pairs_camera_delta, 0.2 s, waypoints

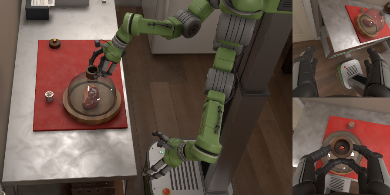R -195 -101 1761, -58 68 45, -34 -70 62, 46, tips 19 -29 146, 18 33 146, -18 5 139, -18 -5 139. L 26 200 1535, -62 17 76, 26 -88 41, 126, tips 18 74 147, 18 -74 147, -18 -74 147, -18 74 147. Base. Camera 1414, 10 -68 -72

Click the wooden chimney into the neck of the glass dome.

R: position x=+0 y=+11 z=+15 rotation rx=+0.9 ry=+1.8 rz=-0.7 grip=-14 thumb thumb_x=+0 thumb_y=+39 thumb_z=-18 index index_x=+0 index_y=-56 index_z=-30 middle middle_x=+0 middle_y=-25 middle_z=-17 ring ring_x=+0 ring_y=+26 ring_z=-17 | L: position x=-1 y=+2 z=+0 rotation rx=+0.0 ry=+0.1 rz=-0.1 | base forward=+0 left=+0 turn_left=+0.0
